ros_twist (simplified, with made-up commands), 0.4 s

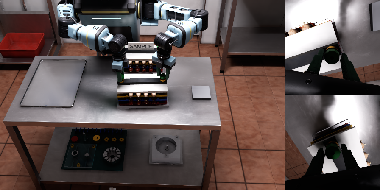R 515 107 160, 0 0 -100, -99 15 0, 40. L 504 328 163, 0 0 -100, 49 87 0, 39. Base. Camera 1780 314 1228, -72 -6 -69, -5 100 -3

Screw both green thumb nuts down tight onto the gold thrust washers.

right_twist: {linear: {x: 0.000, y: 0.000, z: 0.000}, angular: {x: 0.00, y: 0.00, z: 1.07}}
right_gripper: {position: 0.040}
left_twist: {linear: {x: 0.000, y: 0.000, z: 0.000}, angular: {x: -0.02, y: 0.01, z: 1.02}}
left_gripper: {position: 0.039}
cmd_vel: {linear: {x: 0.000, y: 0.000}, angular: {z: 0.000}}
